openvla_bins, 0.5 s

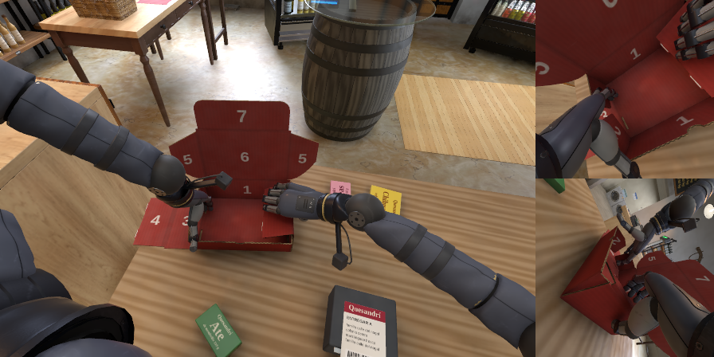R 39 78 669, -22 12 97, -95 -23 -18, 58, tips 15 14 124, 20 90 125, 3 84 125, -13 77 122, -28 80 109. L -160 127 644, 6 91 41, 1 41 -91, 96, tips 15 36 106, 21 -129 107, 5 -130 108, -14 -132 104, -31 -124 85. Base. Head 20 50. Camera 1423, 0 -64 -77

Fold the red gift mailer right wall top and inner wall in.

128 128 128 128 128 128 113 129 128 128 128 128 128 128 128 128 128 128 128 128 128 128 130 144 128 106 124 120 255 128 128 128 128 128 128 127 128 128 130 128 128 128 128 128 128 128 128 128 128
